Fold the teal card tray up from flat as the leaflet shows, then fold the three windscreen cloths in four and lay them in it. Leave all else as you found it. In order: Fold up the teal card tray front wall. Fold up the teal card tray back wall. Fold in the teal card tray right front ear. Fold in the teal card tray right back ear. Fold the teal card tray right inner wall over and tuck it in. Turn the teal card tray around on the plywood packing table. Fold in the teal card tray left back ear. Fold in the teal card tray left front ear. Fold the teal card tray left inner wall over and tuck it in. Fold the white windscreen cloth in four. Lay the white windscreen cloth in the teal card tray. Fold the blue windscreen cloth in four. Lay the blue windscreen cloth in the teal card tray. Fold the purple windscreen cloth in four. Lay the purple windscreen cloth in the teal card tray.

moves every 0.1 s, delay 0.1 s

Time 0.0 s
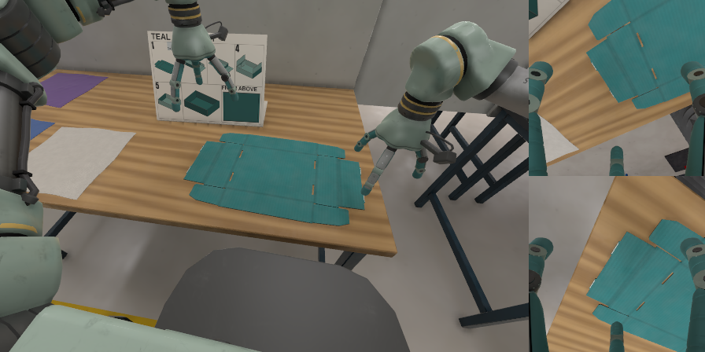C548 R570592336500600500402500518142t500418647i571541647m429541647e621546289 L463568381500600500598500482142t500582647i571459647m429459647e420520325 E510548

R500499499 L500499499
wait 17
Rt500501500i499500500m501500500 L500499498t500499500i499501500m501500500
R497499498t500509500i492496500m508496500 L501500497500499500500t500491500i492505500m508505500
R493499497501499500500t500512500i490494500m510494500 L502503497500497500500t500488500i490506500m510506500
R486499495501497499500t500511500i491494500m509494500 L505507496500494500500t500489500i490505500m510506500
R480499493502495499500t500508499i491495499m509495499 L508511494500492500500t500492500i491505500m509505500
R476500492502494499500t500506500i491495500m509495500 L511515493500490500500t500494500i490505500m510506500
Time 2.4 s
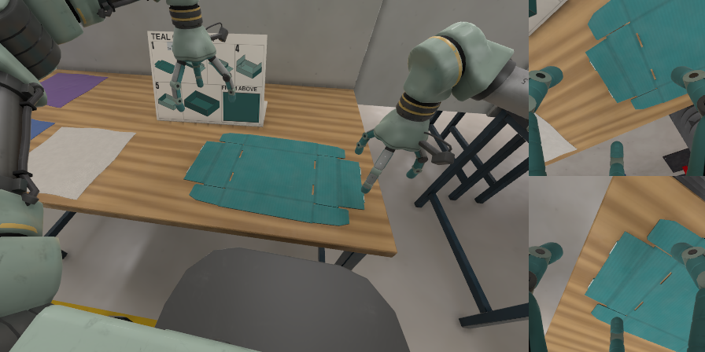C548 R568592335500600501401500517123t500431647i560535647m440535647e619546290 L464569380500600500599500485123t500569647i560465647m440465647e420521325 E510548

R474500491503494499500t500505500i491495500m509495500 L512517492500488500500t500495500i490506500m510506500
R473501491503494499500t500506500i490494500m510494500 L512517492500488500500t500495500i491506500m510505500
R472501491503493499500t500507500i490494500m510494500 L512517492500487500500t500493500i490506500m510506500
R473502491502493499500t500508500i490494500m510494500 L512518492500487500500t500492500i490506500m510506500
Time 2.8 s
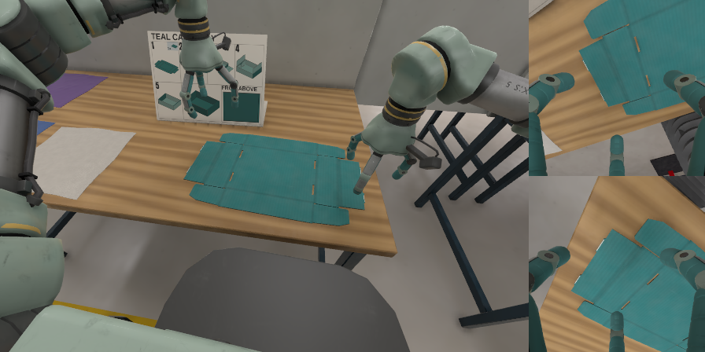C548 R560592333501600503401501511100t500438647i549528647m451528647e616546293 L467575378500600500600500497101t500563647i549472647m452472647e420525327 E510548

R473502491502493499500t500508500i490494499m510494499 L513518493501487500500t500492500i496502500m504502500
R474503492502493499500t500508500i490494495m510494495 L513518492501487500500t500492500i496502500m504502500
R474503492503493500500t500508500i490494491m510494491 L513517492500488500500t500491500i497502500
R475504492503494500500t500508500i489494487m511494487 L513517492500488500500t500496500i499500500m501500500
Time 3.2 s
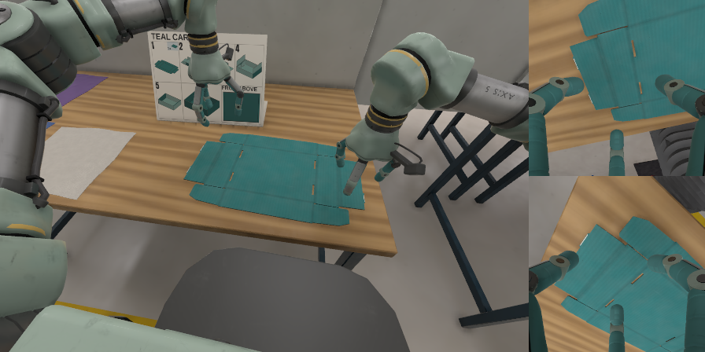C548 R552593331502600506400502504074t500448647i536521644m464521644e612547297 L471580376500600500599500510083t500552647i542476647m458476647e420528328 E510548

R476505491503494500500t500511494i490494490m510494490 L513517492500488499500t500495499i488507498m512507498
R477505491502494499500t500512491i491495494m509495494 L513517492500487499500t500497500i499501500m501501500
R477506492502493499500t500512488i497498498m503498498 L513518492500487500500t500491499i490506498m510506498
R477506492502493499500t500513491i497498500m503498500 L513518492500487500500t500499500i504497500m496498500
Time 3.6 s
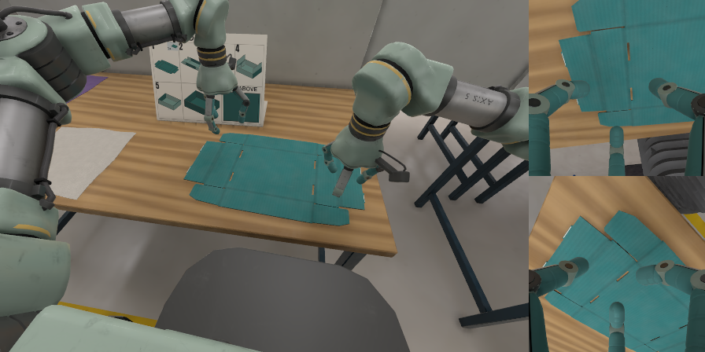C548 R545595329502600509400503497047t500462640i524514633m476514633e608548300 L475586374500600500597500523070t500546647i536480646m464479646e420532329 E510548

R477506492503493499500 L513518492500488500500m496498500
R478506492503494499500t500507498 L513517492500488500500t500503500
R478506492503493499500t500498503i494496497m506496497 L513517492500488500500
R479507493503494499500t500494502i499500500m501500500 L513517493500487500500
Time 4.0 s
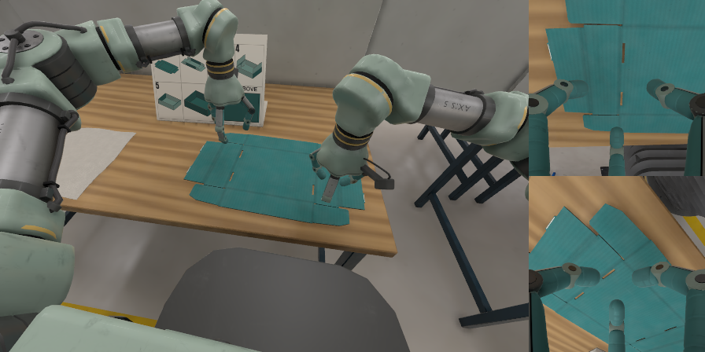C548 R538597327503599511401504490036t500473633i522513633m478513633e603549303 L479592372500600500594500535074t500546646i538477646m461478646e422536331 E510548

R480507493503493499500t500499499 L513517493500487500500
R480508492502493499500t500507496i499500500m501500500 L513518493500487500500
R481508492502493499500t500506498i502501501m498501501 L513517492500487500500
R481509493502494499500 L513518492500488500500
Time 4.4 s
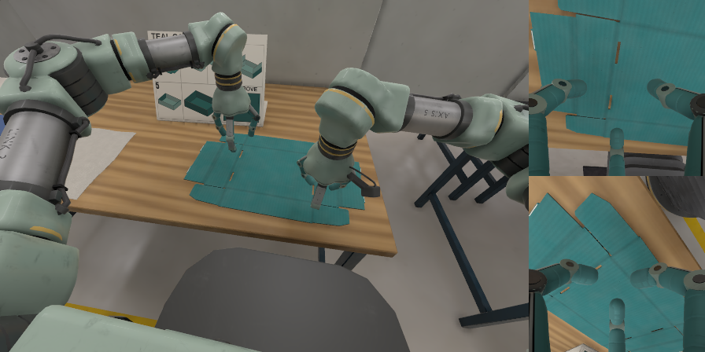C548 R532600325503599514402506483033t500473633i520512632m480512632e598550306 L483597370500600500588500548075t500546646i539477646m461477646e424540332 E510548

R481510493502495499500i502501500m498501500 L513517492501488500500
R482513493502495499500 L513518492501488500500
R482515493502495499500 L513517492501487500500
R483517493503495499500 L513517492500487500500
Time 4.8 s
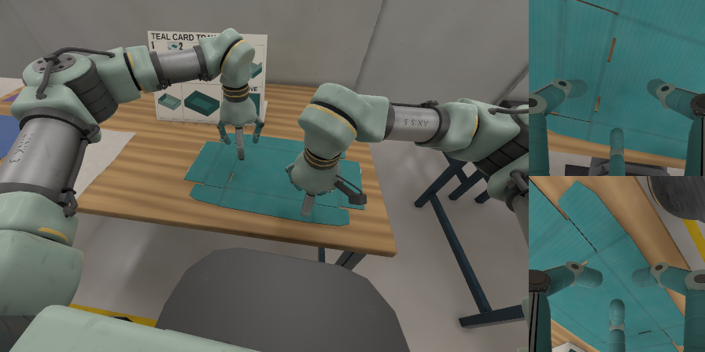C548 R526603323504599516403507478035t500475633i522513632m478513632e593552309 L486603368500600500581500558075t500546646i539477646m461477646e426544333 E510548

R484519494503495499500 L513517493500487500500
R485520494502495499500 L513517493500488500500
R486519494502495498500 L512517493500489500500
R489516495 L510513494500491500500
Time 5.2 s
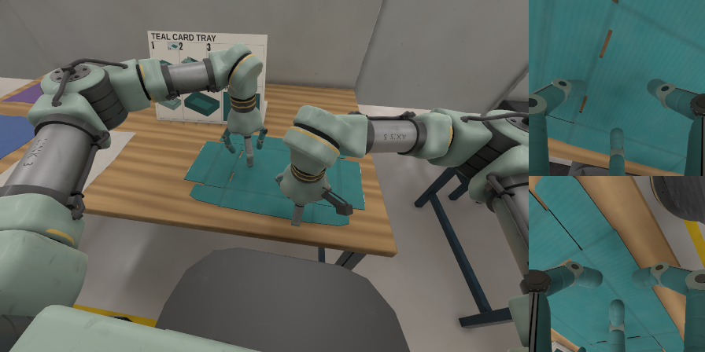C548 R521609322504598519404509473035t500475633i522513632m478513632e588556311 L490609367500600500573500569075t500546646i539477646m461477646e428549334 E510548

R492511496 L507509495500493500500
R495507497501499500500 L504505496
hold
L501500498500499500500
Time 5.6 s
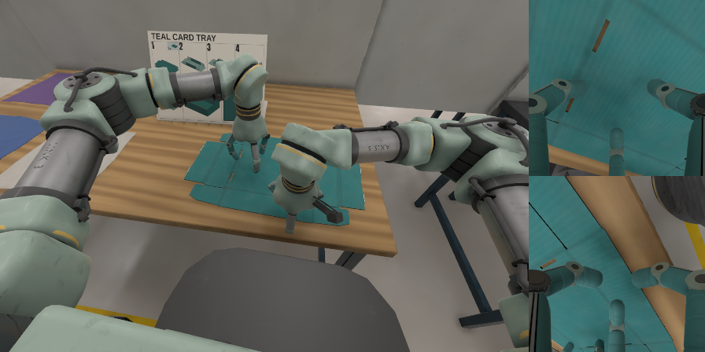C548 R519613321505598520405510471035t500475633i522513632m478513632e585558312 L492612365500600500568500574075t500546646i539477646m461477646e429551334 E510548

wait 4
R501498499 L501498498
R501497498 L501497498
hold
hold
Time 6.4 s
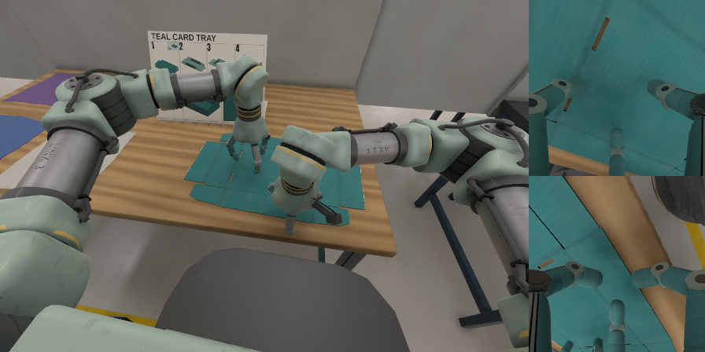C548 R519613321504598520405510471035t500475633i522513632m478513632e586558312 L493612365500600500567500574075t500546646i539477646m461477646e429551334 E510548

hold
hold
R500501499499500500500 L500500499
R500503499 L500502499
R500506500498500500500 L500505499
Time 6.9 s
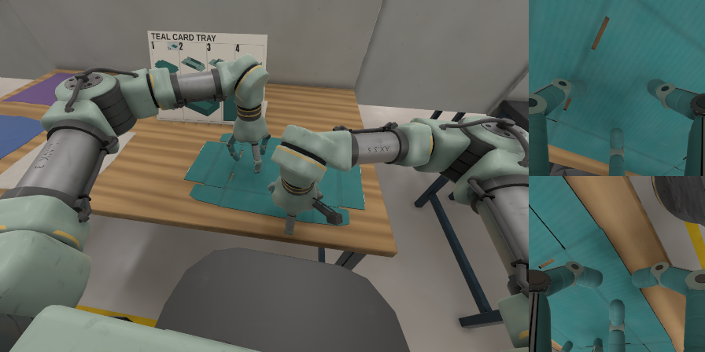C548 R519613321504598520405510471035t500475633i522513632m478513632e586558312 L493612365500600500567500574075t500546646i539477646m461477646e429551334 E510548

R500509500497499501500 L500508498
R501511500496499501500 L500510498
R501512499495500501500 L500511498
R501510499 L500509499
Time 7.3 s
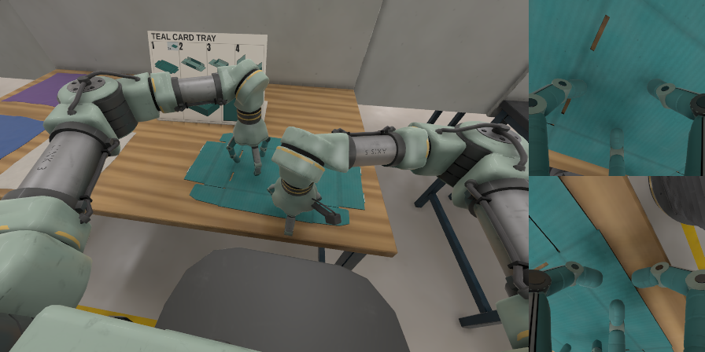C548 R519617321503599516405508470035t500475633i522513632m478513632e586561311 L493615365500600500567500574075t500546646i539477646m461477646e429553334 E510548

R501508499497500501500 L500506499
L500503499
hold
R500500499500500500500
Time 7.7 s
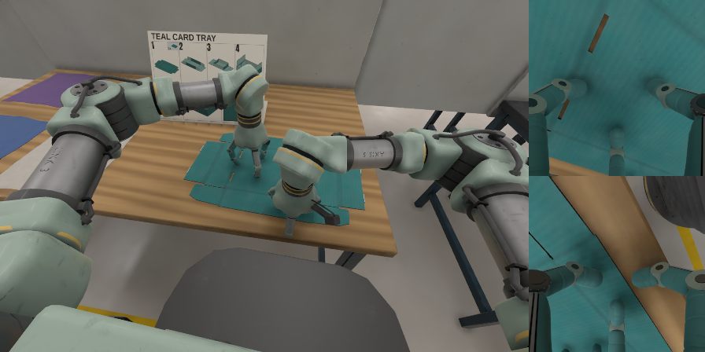C548 R519619321503599514405507469035t500475633i522513632m478513632e587563311 L493617365500600500567500574075t500546646i539477646m461477646e429554334 E510548

hold
hold
hold
R500500499 L501500499
L501501499
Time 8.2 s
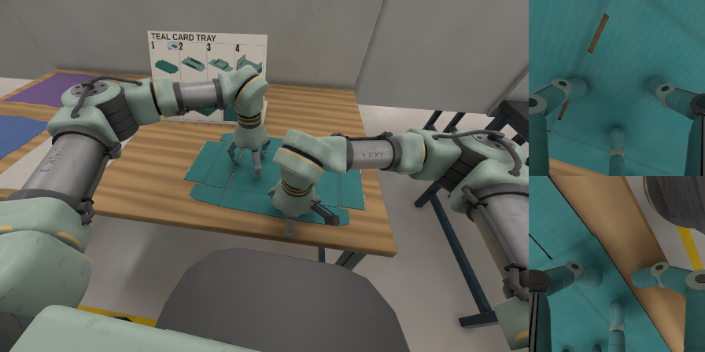C548 R519619321503599514405507470035t500475633i522513632m478513632e587563311 L492617365500600500567500574075t500546646i539477646m461477646e429554334 E510548

R500501499
hold
hold
L500499499
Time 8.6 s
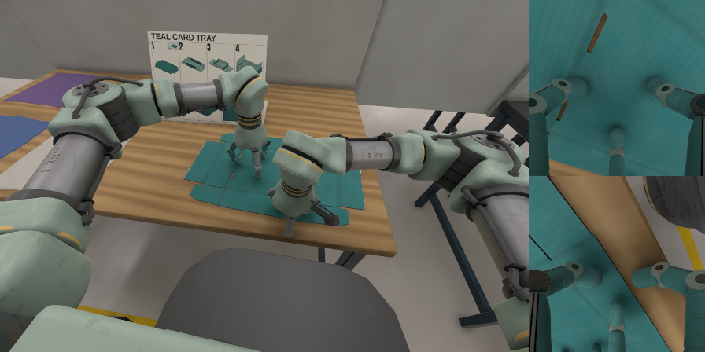C548 R519619321503599514405507470035t500475633i522513632m478513632e586563311 L493618365500600500567500574075t500546646i539477646m461477646e429554335 E510548

hold
hold
L500500499
R501500499
L500501499
Li501500501m500500501
R500500499
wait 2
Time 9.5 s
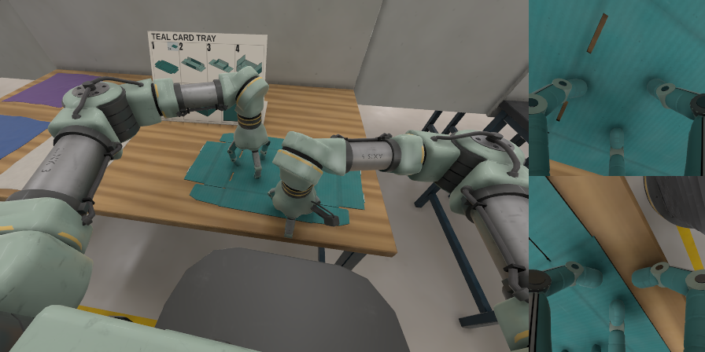C548 R519620321503599514405507470035t500475633i522513632m478513632e587564311 L493617365500600500567501574074t500546646i539477647m461478647e429554335 E510548

L500501499m499499500
hold
R500500499 L500502499
Li502500500
R500501499
hold
Lm499499501
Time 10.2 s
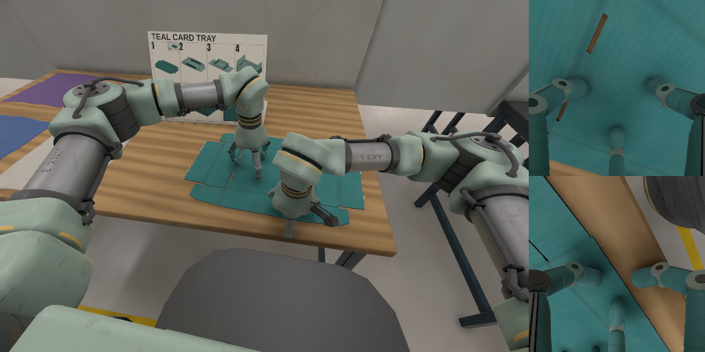C548 R519620321503599514405507470035t500475633i522513632m478513632e586564311 L493618365500600500567501574075t500546646i539477646m461477646e430554335 E510548

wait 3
R501500499
Li502500501
hold
Lm498499501
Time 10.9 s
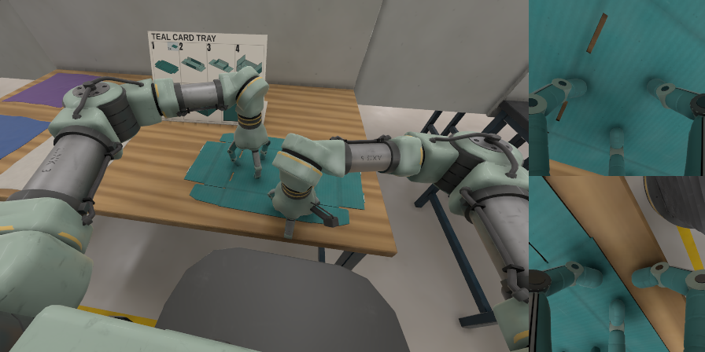C548 R519621321503599514405507470035t500475633i522513632m478513632e587564311 L493617365500600500567501574075t500546646i539477647m461477647e430554335 E510548

Li502501501
hold
Lm498499500
hold
Li503500500
R500500500 Lm498499500
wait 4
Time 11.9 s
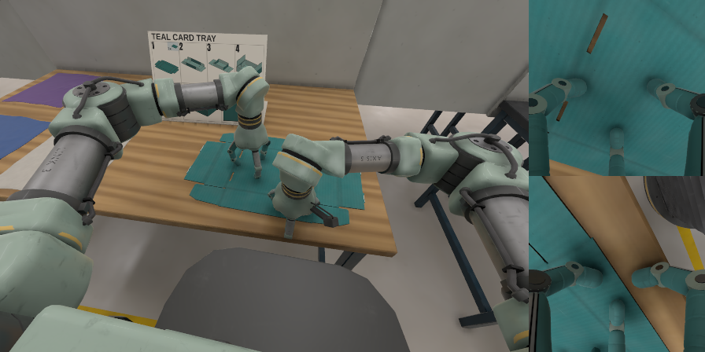C548 R519621321503599514405507470035t500475633i522513632m478513632e587564311 L493618365500600500567501574075t500546646i540477646m461477646e430554335 E510548

R500500499
hold
R500501499 Li502501501
Lm497499501
R500500499i500500501
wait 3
R501500501
R501500503i501501502
R501500505
R502500506 Li502500500
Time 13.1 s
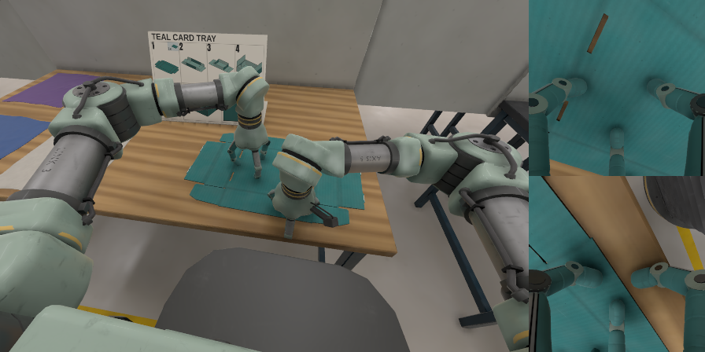C548 R519621322503599514405507470035t500475633i522513632m478513632e587565311 L493617365499600500567501574075t500546646i540477647m461477647e430554335 E510548

R502500506
R502500506
R502500506
R501500506 Li501500500
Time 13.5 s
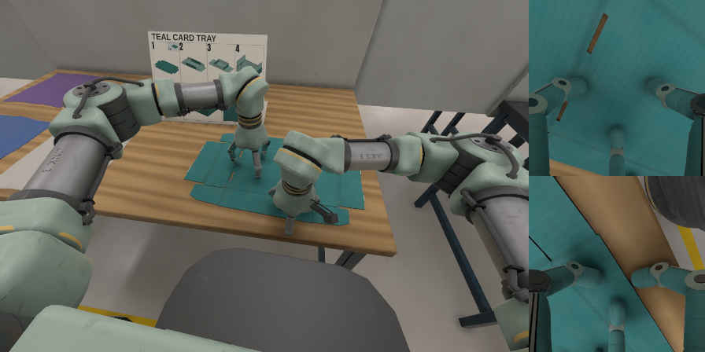C548 R519621324503599513405507470035t500475633i522513633m478513632e587564311 L493617365500600500567501574075t500546646i540477647m461477647e430554335 E510548

hold
hold
R501500501
Ri501500501
hold
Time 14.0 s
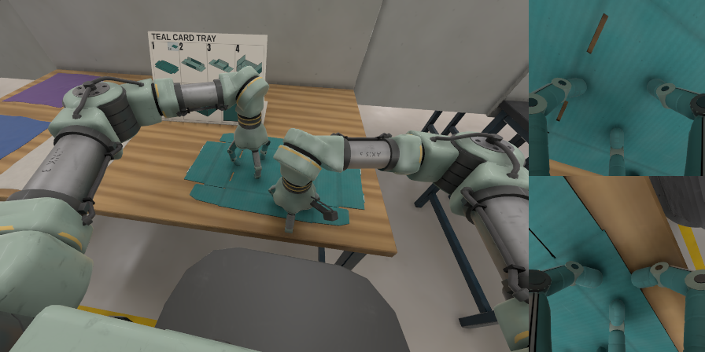C548 R519621325503599514405507470036t500475633i522513633m478513632e587564311 L493618365500600499567501574075t500546646i540477646m461477647e430554335 E510548

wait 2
R501501501
Lm498498500
R501501502
R501501503
R501501504
Ri499499501
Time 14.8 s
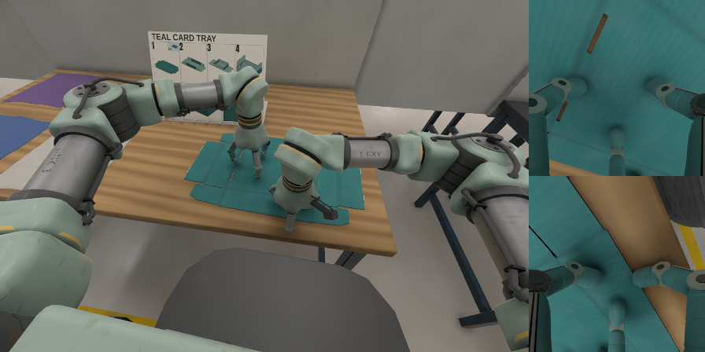C548 R519621325503599513405507470036t500475633i524514633m478513632e587564311 L493618365500600500567500574075t500546646i540477646m460477646e430555335 E510548

R501501503
Ri498498501 Li500500501
R501501502i497498501
hold
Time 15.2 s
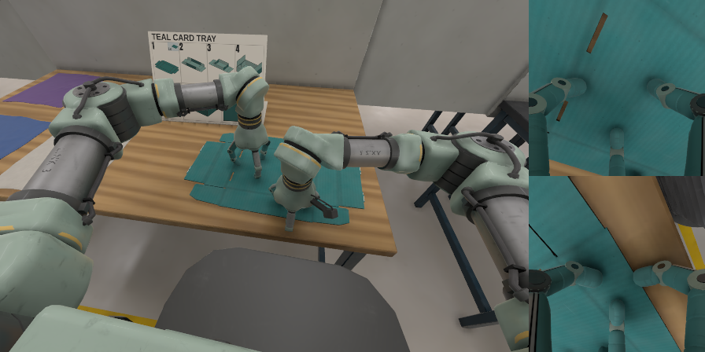C548 R519621326503599513405507470037t500475633i524513633m478513632e587564311 L493618366500600500567500574076t500546646i540477647m460477646e430554335 E510548

hold
Ri496499500 Li499500500
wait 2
R501500501i496499500
R501499501
R501498502 Li498500500m499499501
R501497502i496499500
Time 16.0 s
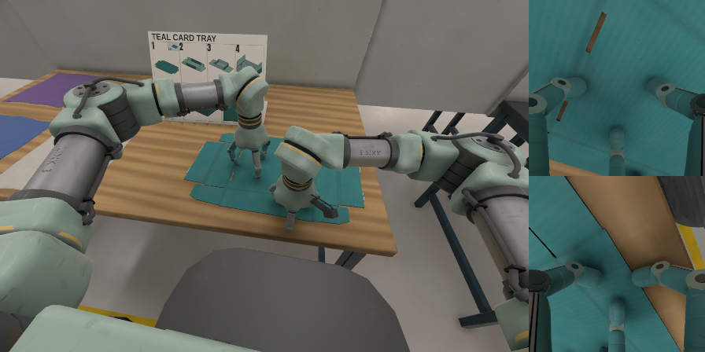C548 R520621326503599513405507470036t500475633i523513633m478513632e587564311 L493618366499600500567500574076t500546646i540477647m460477646e430554335 E510548

R501496501i495499500
R500496501i495499499
R500495501
R500495501
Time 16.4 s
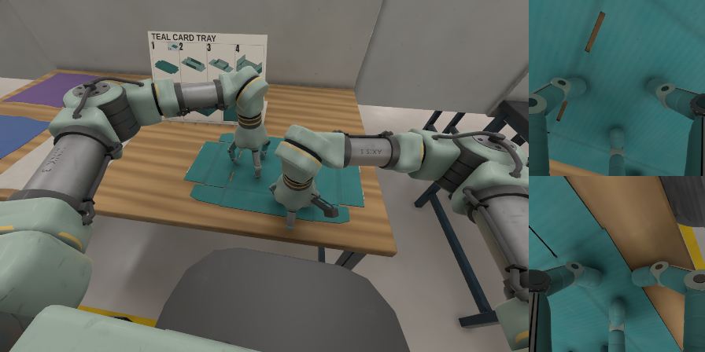C548 R520621326503599513405507470035t500475633i522513634m478513632e587563311 L493617365500600500567500574076t500546646i540477647m461477647e430554335 E510548

R500494501i496498498 Li497501500
R500494500i496498497
hold
Ri501500499
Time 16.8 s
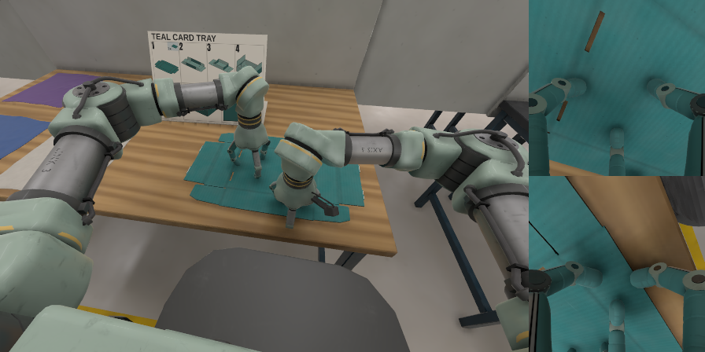C548 R520619326503599514405507470033t500475633i519511632m478513632e587562311 L493617365500600500567501574075t500546646i540477647m461478647e430554335 E510548

Ri503501501
hold
Ri502501501
hold
